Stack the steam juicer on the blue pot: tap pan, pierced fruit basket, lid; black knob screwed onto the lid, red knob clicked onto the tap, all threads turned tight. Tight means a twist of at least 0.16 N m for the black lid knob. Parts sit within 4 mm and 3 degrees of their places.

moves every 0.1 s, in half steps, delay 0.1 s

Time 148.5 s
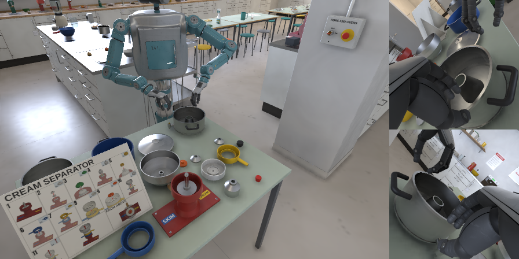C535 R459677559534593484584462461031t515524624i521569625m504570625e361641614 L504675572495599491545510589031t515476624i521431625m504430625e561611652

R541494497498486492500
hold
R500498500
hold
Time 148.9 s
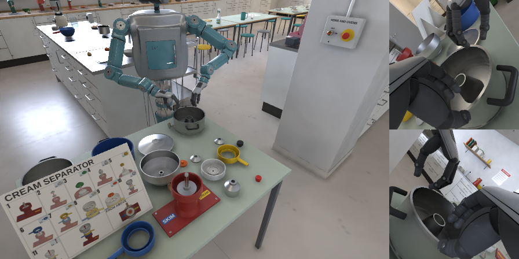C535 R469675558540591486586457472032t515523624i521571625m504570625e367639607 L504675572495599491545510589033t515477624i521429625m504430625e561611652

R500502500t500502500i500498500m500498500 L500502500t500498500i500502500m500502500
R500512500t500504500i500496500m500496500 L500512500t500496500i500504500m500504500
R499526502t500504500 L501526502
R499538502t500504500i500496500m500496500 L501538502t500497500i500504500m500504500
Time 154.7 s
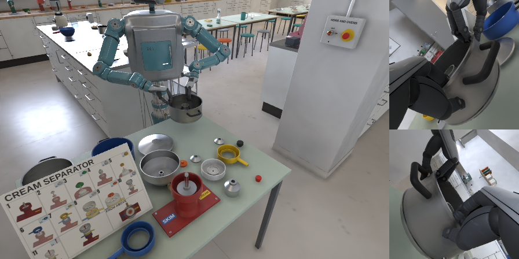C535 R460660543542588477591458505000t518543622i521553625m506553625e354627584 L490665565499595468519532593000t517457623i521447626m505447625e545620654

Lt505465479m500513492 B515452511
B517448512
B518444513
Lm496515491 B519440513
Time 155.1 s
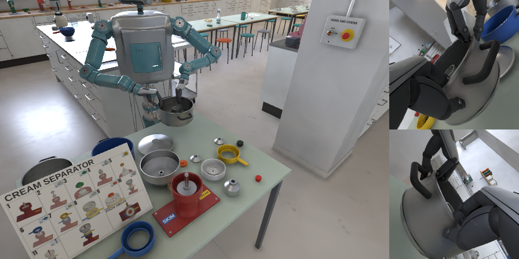C535 R447660533542588479591458507000t518542622i521553625m506553625e341627573 L476665557500595468516532593000t517458623i521448626m509447625e531620647

Rt497532482m499483489 B519437514
B520435514
Lm499514492 B521433515
B522432515
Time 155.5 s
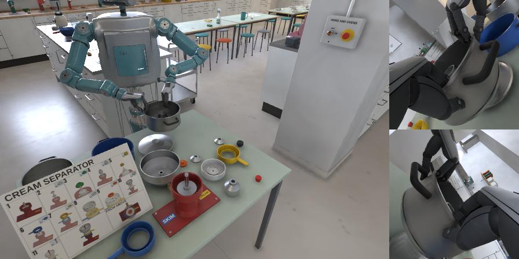C535 R428660519543588480590458511000t517542622i521553625m506553625e321627554 L456665544501595468512532594000t516457623i521447626m505447625e508620636

B522432515
B521432515
B521433515
B520436515
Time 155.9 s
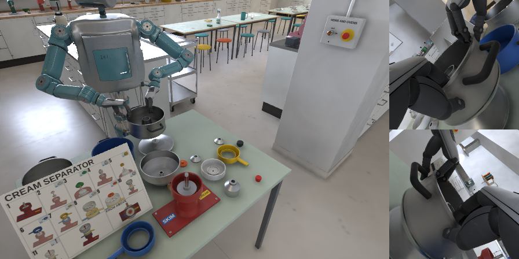C535 R409660502544588482589458515000t517542622i521553625m506553625e300627532 L435665528503595468508532595000t516457623i521447626m504447625e482620623

B520438514
B519441513
B517445512
B515449511
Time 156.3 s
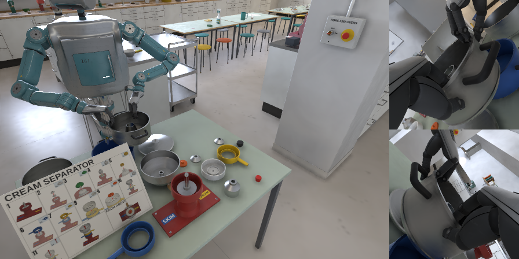C535 R391660486545588484589458519000t517542622i521553625m506553625e282627511 L417665513504595468504532595000t516457623i521447626m504447625e460620610

B514454510
B513460509
Lt505466480m501513492 B511466508
B509471507
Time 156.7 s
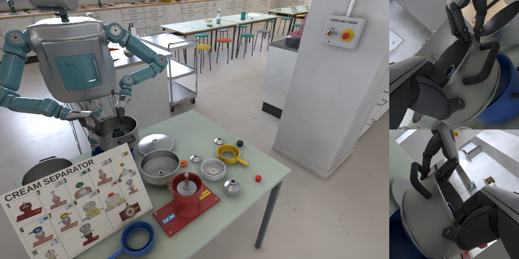C535 R378660472546588486588458522000t517542622i521553625m506553625e266627492 L402665500505595468501532595000t516457623i521447626m505447625e441620598

B507478505
Lm496516490 B504485503
Rt496531482m500482488 B502492502
hold
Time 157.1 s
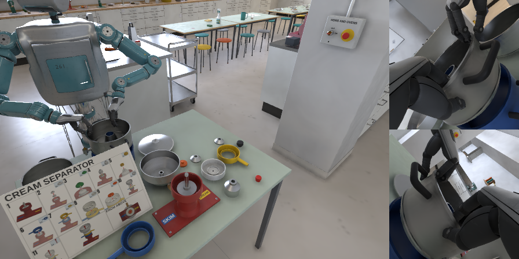C535 R373660467546588487588458523000t517542622i521553625m506553625e262627487 L397665495506595469499531595000t517458623i521448626m508447625e435620594

Lm499514492
hold
hold
Lm497516490
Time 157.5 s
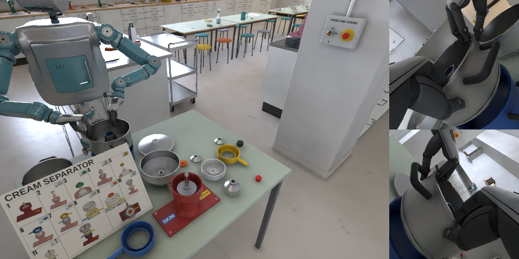C535 R373660467546588487588458524000t517542622i521553625m504553625e262627486 L397665495506595468499532595000t517458623i521448626m509447625e435620594

hold
hold
Rt496531483m502481487 Lm501513492
Lt506466480m502512493
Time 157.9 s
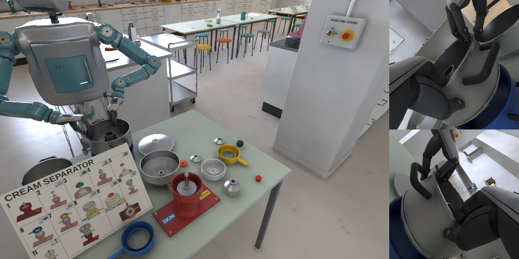C535 R373660467546588487588458524000t517542622i521553625m504553625e262627486 L397665495506595468499532595000t515458623i521448626m503447625e435620594

hold
R498498501500500500500 L500498500
R498502501 L498504499
R496508499499502498500 L498508499500502500500
R496516499 L498514499
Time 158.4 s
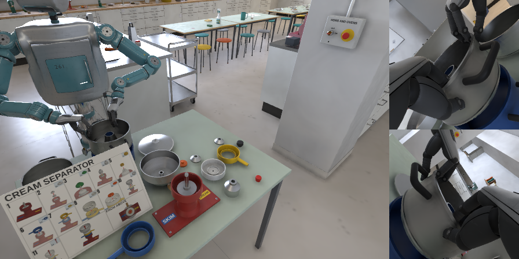C535 R372660467545588487588459523000t516542623i521553625m504553625e262627486 L397665495506595468499532595000t516457623i521448626m504447625e435620594

R496518499 L499518498
R498520499 L500522500498502501500
R500520500 L500520500t505467481m501513492
R500520500 L498520501
